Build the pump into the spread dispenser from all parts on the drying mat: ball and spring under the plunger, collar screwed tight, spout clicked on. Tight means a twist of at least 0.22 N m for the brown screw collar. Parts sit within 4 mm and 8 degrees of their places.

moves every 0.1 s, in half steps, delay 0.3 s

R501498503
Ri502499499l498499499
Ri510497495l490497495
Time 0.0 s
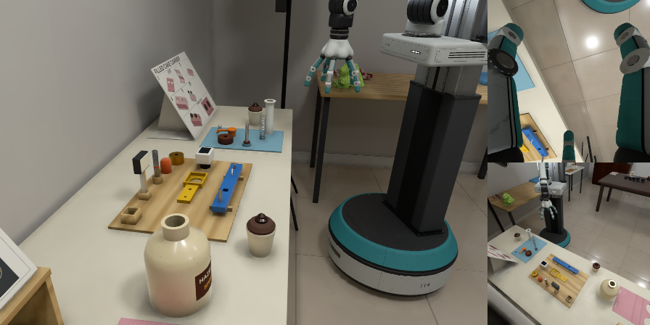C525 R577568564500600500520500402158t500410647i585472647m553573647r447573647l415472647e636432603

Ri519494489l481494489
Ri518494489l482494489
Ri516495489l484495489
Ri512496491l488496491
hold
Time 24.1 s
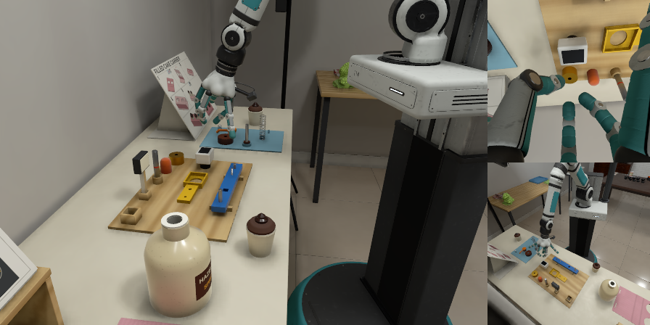C525 R474584514468594508411472463028t500478647i612464630m513518646r487518647l388464630e548439497

R505510630494540498500
R505510630493538497500
R505510630493538495500
R505508630493536495500
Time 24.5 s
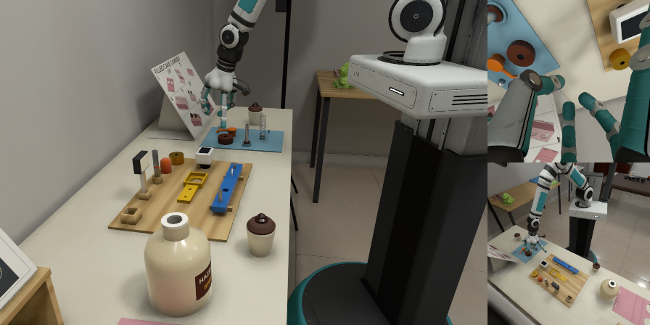C525 R475587546473595513404473499028t500478647i612464630m513518646r487518647l388464630e546445511

R505512628493534495500
R506528622493532495500
R506550611495528496500
R503574581497520497500
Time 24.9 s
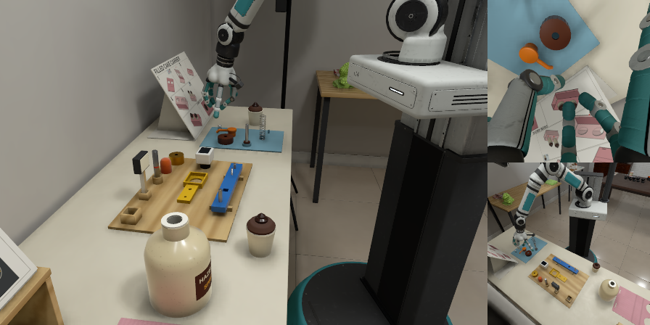C525 R476590574480597514407477527028t500478647i612464630m513518646r487518647l388464630e545454524

R503586549497514497500
R502576520498508499500
R501554503
R501526498
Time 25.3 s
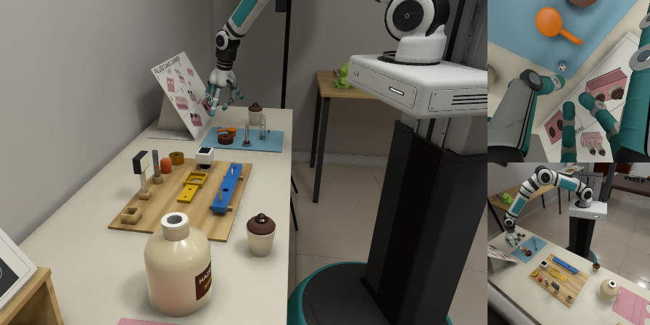C525 R477600597486598512413482547028t500478647i612464630m513518646r487518647l388464630e542472537

R502506496502500501500
hold
hold
hold
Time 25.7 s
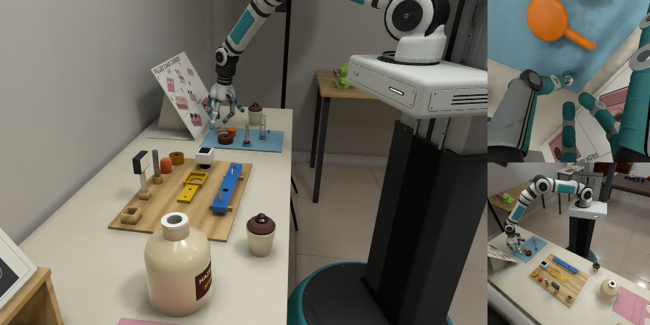C525 R477613600488599511415484550028t500478647i612464630m513518646r487518647l388464630e540483541

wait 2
R502496496
hold
R502498496
hold
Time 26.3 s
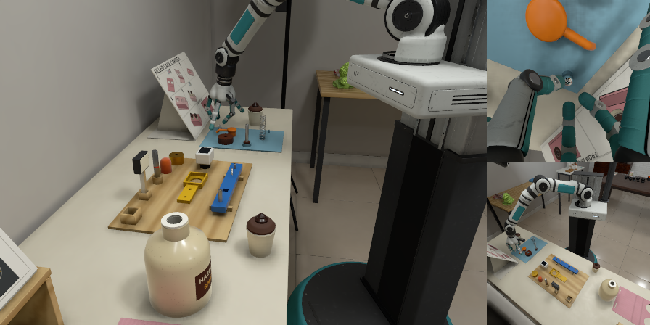C525 R477613600487598512415483550028t500478647i612464630m513518646r487518647l388464630e540482540

hold
R503510499t500501499m500499500r500499500
R502522501500502500500t500505498i501500499m499497499r502497499l500500499
R502528501t500502500m500499500r501499500l499499499
R502526501t500501500m500499500r501499500
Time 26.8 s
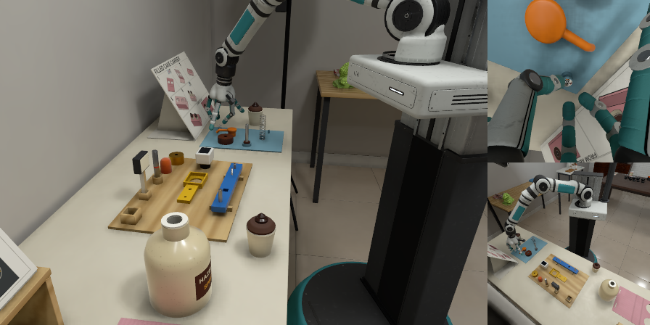C525 R477613599487598512415483550028t500478647i612464630m513518646r487518647l388464630e540482540

R503518499t500503499i500500499m498497499r502497499l499500499
R503510499t500502500i502499498m499498500r501498500l498500498
Rt500504500m497496500r502497500
R501498498t500503501r502497501
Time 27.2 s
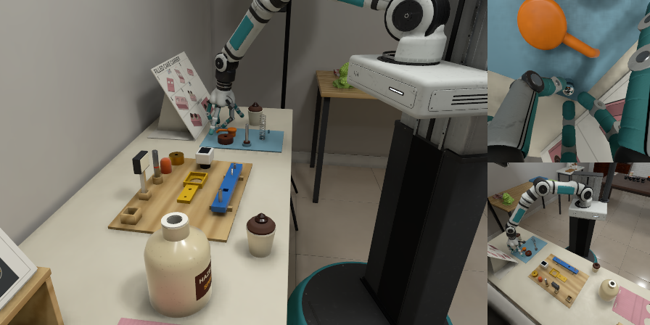C525 R476618600488599512416483551024t500481646i611464631m512517646r488517646l389464631e539487541

Rt500504500m497497500r503497500
Rt500501500m497497500r503496500
Rt500499500m497496500r503496500
Rt500503499m499499499r501498499
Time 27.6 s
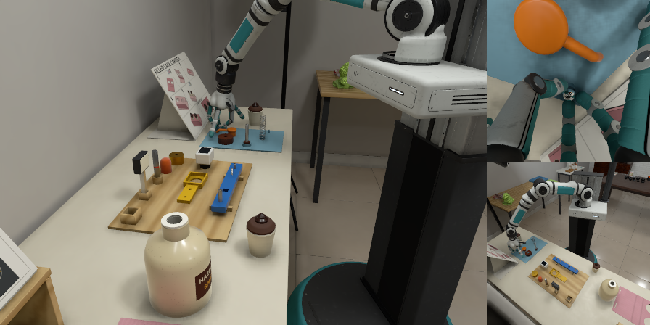C525 R477620600488599512416483551017t500485646i611464631m510513646r490514647l388464629e539488541

Rt500507496i499500500m498497497r503497497l503501503
Rt500511494i496501503m496495495r504494495l506502505
R503496499t500511494i493502506m496494495r505494495
R503482499t500509495i494502505m496494496l506502505
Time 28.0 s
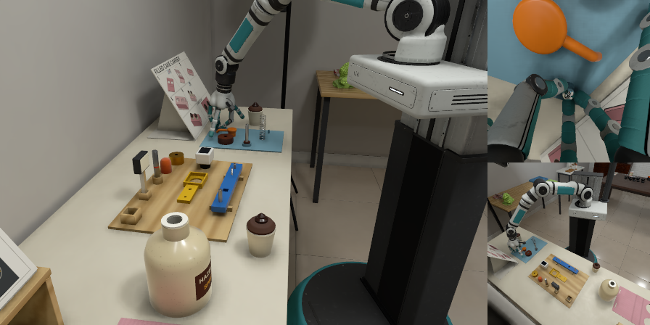C525 R476620600488599512416483551013t500484647i611464631m508511647r491511647l387464629e539488541

R502462496502498501500i496501503l506502505
R502436490502494501500i497501502r504493496l506502505
R502416479502490501500l506502504
R500406452504484502500i498501501l507502504
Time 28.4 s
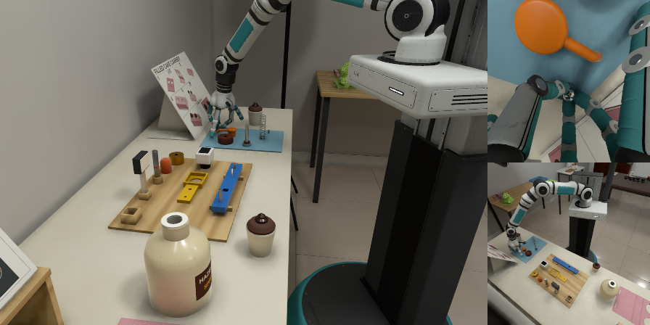C525 R477619599488599512416483551012t500487646i604466637m509512645r492512646l393466634e539487541

R499408424506476502500i497501502l507502504
R500430396506470502500i496502503l507502504
R500456379506466502500i495502503l507502504
R500476370506462500500i497501501
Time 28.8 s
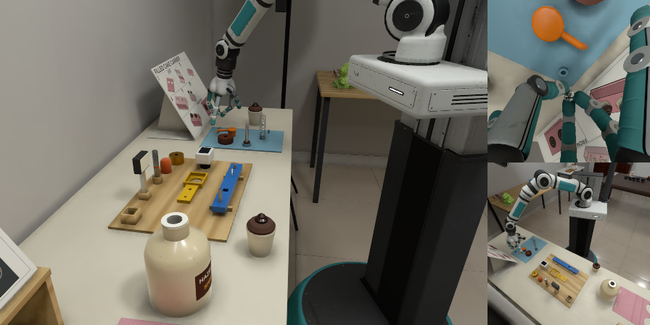C525 R476603595486598513412481544012t500487646i600467640m508512645r492511646l401468640e541472536

R498482369508458501500
R498484369507456503500i498500501l503501501
R500482370507456503500i495501502
R500482370507454503500
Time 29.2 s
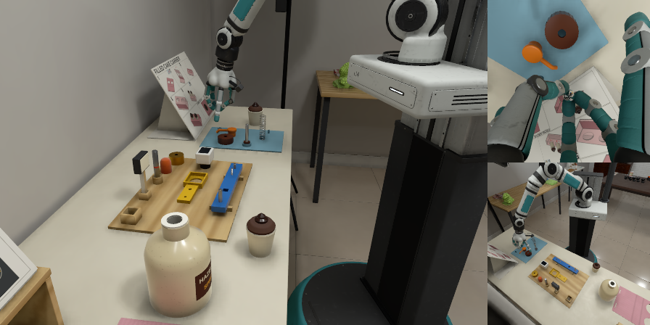C525 R476592570481597514405478520012t500487646i595469643m508512645r492511646l408470644e544455523

R501484368508452506500
R500484370508450506500
R500484370509450504500
R498484369510448506500
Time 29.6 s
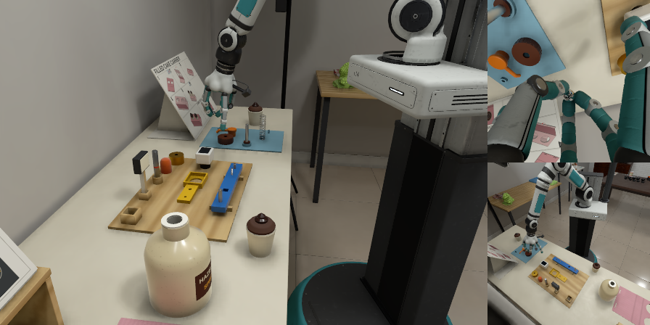C525 R475589542474596513404476486012t500487646i591470644m508512645r492511646l411471645e545446509

R498484369510446506500
R498482369510446506500
R497484367510446506500
R498484365510446508500
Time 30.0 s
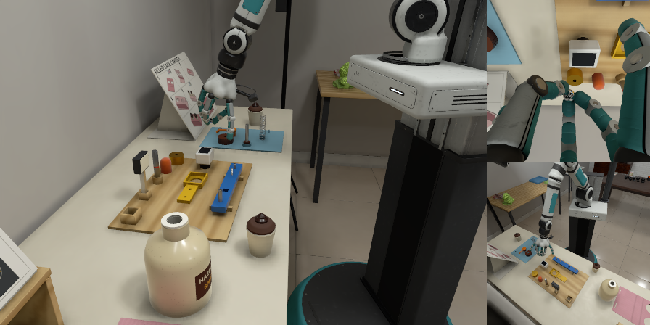C525 R475586514466594509417475450012t500487646i590471645m508512645r492511646l412471645e547440496

R498484365510448508500
R499484366511448511500
R499486366511448511500
R499486366511448511500
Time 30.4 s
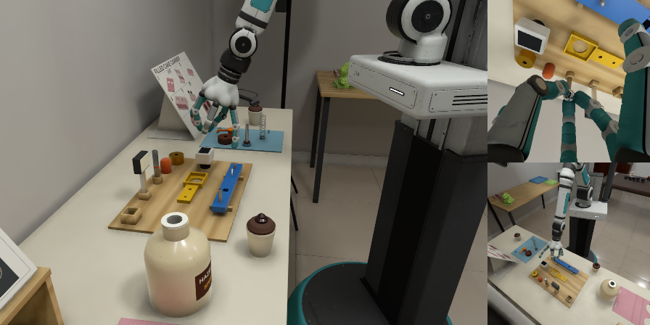C525 R474583487459591501445476420012t500487646i590471645m508512645r492511646l412471645e550437484

R497484367509450510500
R497484367509452510500
R499484367508452512500
R499484367508454512500
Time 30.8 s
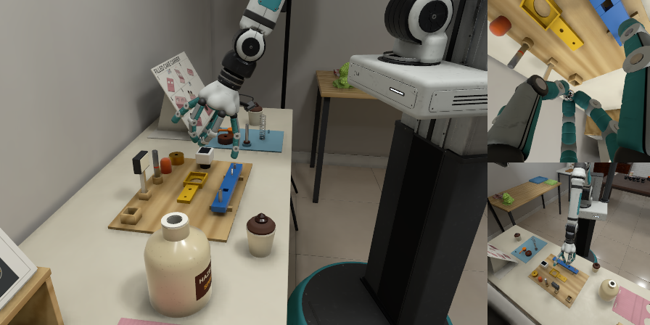C525 R473579459454588492481481404012t500487646i590471645m508512645r492511646l412471645e552435473

R498482369506456511500
R498482369506460511500
R498482369504462510500
R498484369504464510500
